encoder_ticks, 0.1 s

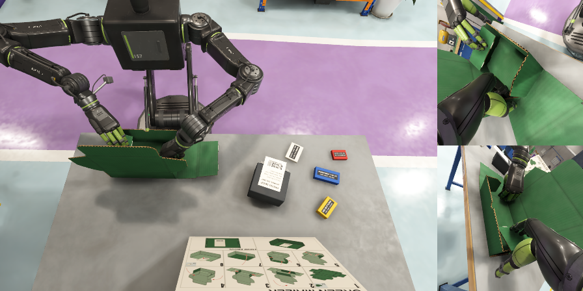R joints 124 47 -122 124 72 -39 38, 458 -106 866, 19 -2 -98, 68 73 11, 96, tips 15 -9 124, 21 101 126, 4 105 125, -13 103 122, -28 102 104. L joints 86 37 -81 83 101 -67 -63, 557 115 823, 33 9 -94, 16 98 14, 0, tips 16 -37 125, 21 -50 125, 3 -50 124, -13 -48 122, -27 -48 108. Torso joints 249. Base. Camera 922 244 1657, -46 3 -89, 5 100 2
3461,2587,661,3454,2867,1605,2484,96,15,-9,124,21,101,126,4,105,125,-13,103,122,-28,102,104,3032,2467,1129,2997,3200,1287,1335,0,16,-37,125,21,-50,125,3,-50,124,-13,-48,122,-27,-48,108,249,0,0,2048

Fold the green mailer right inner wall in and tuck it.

3453,2548,684,3485,2756,1510,2674,87,15,-1,126,21,100,125,4,103,125,-13,101,122,-28,101,104,3030,2466,1128,2995,3200,1287,1335,0,14,-63,113,19,-34,119,4,-45,122,-12,-45,120,-27,-48,108,249,0,0,2048
